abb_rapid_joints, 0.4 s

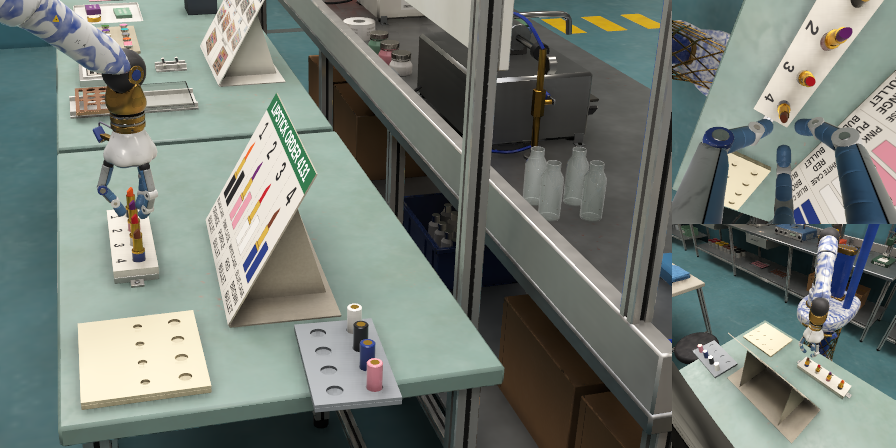R joints -22 29 8 102 -5 50 29, 465 223 130, -1 0 -100, 100 5 -1, 29, tips 0 -23 147, 20 11 147, -20 11 146. Torso joints 587. Base. Camera 418 -1474 883, 22 88 -43, 97 -24 0
MoveAbsJ [-22.2,29.0,8.3,101.9,-4.8,49.7,29.5], vmax, fine, tool0;
g_MoveTo 29.5;
Set_thumb [0.0,-22.8,146.6];
Set_index [19.7,11.2,146.5];
Set_middle [-19.8,11.1,146.5];
Set_torso [587.2];
Set_base [0.0,0.0,0.0];

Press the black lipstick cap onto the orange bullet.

g_MoveTo 29.2;
Set_thumb [0.0,-22.5,146.6];
Set_index [19.9,11.3,146.5];
Set_middle [-19.7,10.8,146.5];
Set_base [36.5,0.0,-0.1];
